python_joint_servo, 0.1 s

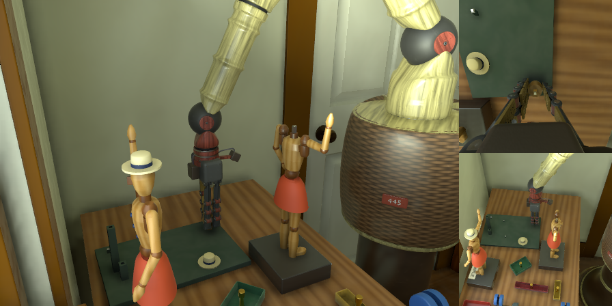R joints 48 36 40 79 0 25 -17, 416 -429 49, 0 0 -100, -51 -86 0, 31. Torso joints 362. Base. Camera 1137 104 577, -79 -50 -36, -54 84 -1
arm.servo_j([0.839, 0.632, 0.700, 1.375, -0.003, 0.428, -0.297])
arm.gripper.move(0.031)
torso.move(0.362)
base.move(0.000, 0.000, 0.000)

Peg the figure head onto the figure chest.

arm.servo_j([0.838, 0.628, 0.699, 1.377, -0.002, 0.430, -0.297])
arm.gripper.move(0.022)
